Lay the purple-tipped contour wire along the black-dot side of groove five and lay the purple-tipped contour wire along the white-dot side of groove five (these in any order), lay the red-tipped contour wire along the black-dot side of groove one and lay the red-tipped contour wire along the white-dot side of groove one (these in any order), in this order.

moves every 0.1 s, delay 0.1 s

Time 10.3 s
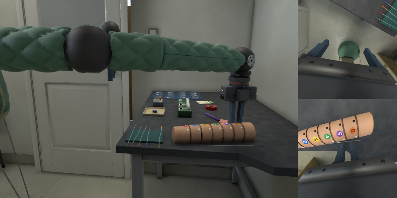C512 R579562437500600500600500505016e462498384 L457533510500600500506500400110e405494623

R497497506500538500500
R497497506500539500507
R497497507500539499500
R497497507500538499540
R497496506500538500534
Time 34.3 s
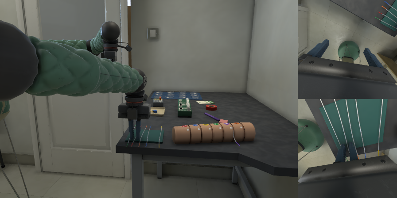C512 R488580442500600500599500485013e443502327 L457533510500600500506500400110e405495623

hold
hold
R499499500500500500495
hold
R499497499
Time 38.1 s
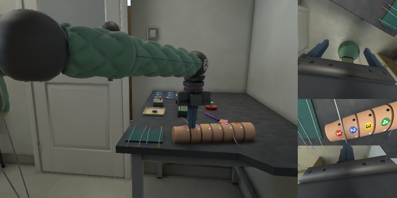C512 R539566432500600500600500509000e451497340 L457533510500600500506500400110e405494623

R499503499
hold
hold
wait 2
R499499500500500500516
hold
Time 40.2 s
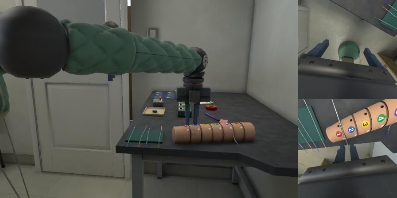C512 R538562433500600500600500492016e451496341 L457533510500600500506500400110e405494623

R498498507500537500509e505500512
R498498507500538500500
R498497507500537499539
R498496508500538499500
R498497508500538500537
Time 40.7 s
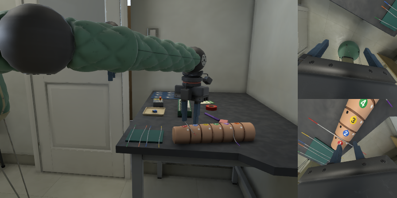C512 R538562437500600500571500430046e452494344 L457533510500600500506500400110e405495623

R498497507500535500500
R498498506500532500500
R498498504500524500500
R498498502500515500500
hold
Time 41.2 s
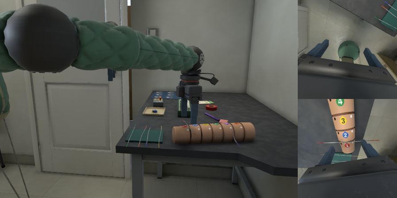C512 R537561441500600500517500401083e453494346 L457533510500600500506500400110e405495623

hold
R499498499500500500500
hold
R499500500
R499504499
R499509499
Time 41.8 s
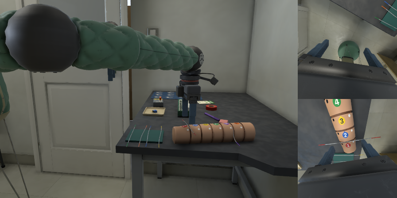C512 R537562442500600499510499401083e453494347 L457533510500600500506500400110e405495623

R499513499
R499515499e504509509
R499516499
R499516499
R499517499
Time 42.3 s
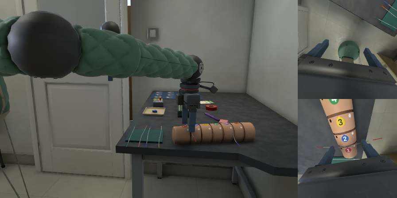C512 R537570441500600499511499401083e453497347 L457533510500600500506500400110e405495623

R499518499
R499517499
R499517499
R499517499
R499513499500500500490
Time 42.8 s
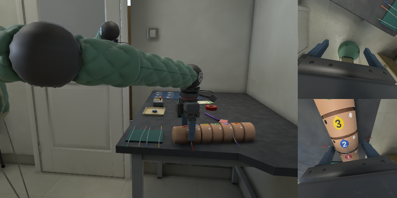C512 R537577441500600500511500401082e454501348 L457533510500600500506500400110e405495623

R498513499500500500490
R499513498500500500490
R499509498500500501490
hold
hold
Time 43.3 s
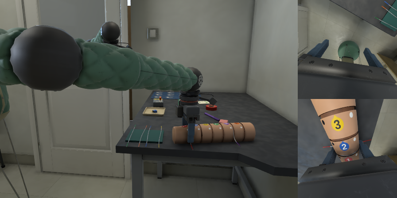C512 R537579441500600500511500401065e454502348 L458533510500600500506500400110e405495623

R499504499
hold
hold
R499501499
R499499499
R499498499
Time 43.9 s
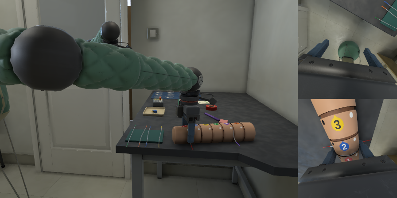C512 R537579441500600500511500401065e454502348 L457533510500600500506500400110e405495623

R499497499500501499510
R499497499500501499508
R499497499500500500500
hold
R499500499
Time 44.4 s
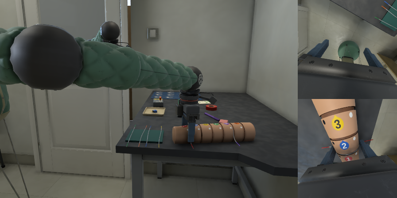C512 R537579441500600500511500401073e454502348 L457533510500600500506500400110e405495623

R499495499
R499490499
R499485499
R498480499500500500509
R497469499
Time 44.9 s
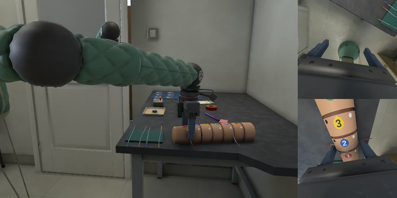C512 R537574441500600500511500401073e454500347 L457533510500600500506500400110e405495623

R495459500500500500519
R491454500
R486456500500500500507
R484463500e498485498
R485469500e498486499
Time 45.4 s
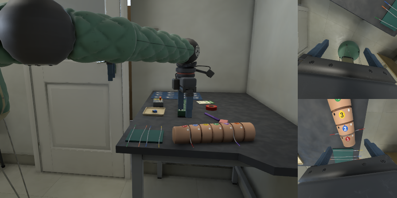C512 R533553442500600500511500401100e452491344 L457533510500600500506500400110e405495623

R488478500
R493487500
R496493500
hold
hold
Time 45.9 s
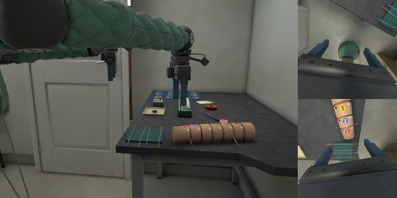C512 R528545442500600500511500401100e450485342 L457533510500600500506500400110e405495623

hold
hold
hold
hold
hold
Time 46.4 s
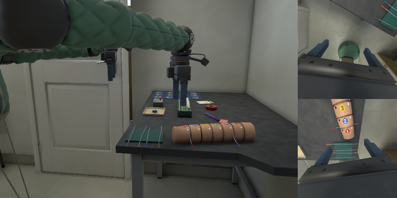C512 R528545442500600500511500401100e450485342 L457533510500600500506500400110e405495623

hold
hold
hold
hold
hold
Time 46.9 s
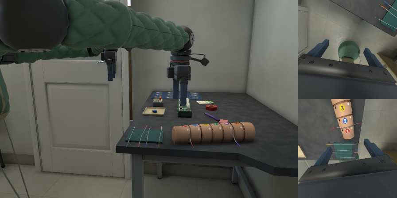C512 R528545442500600500511500401100e450485342 L457533510500600500506500400110e405495623

done
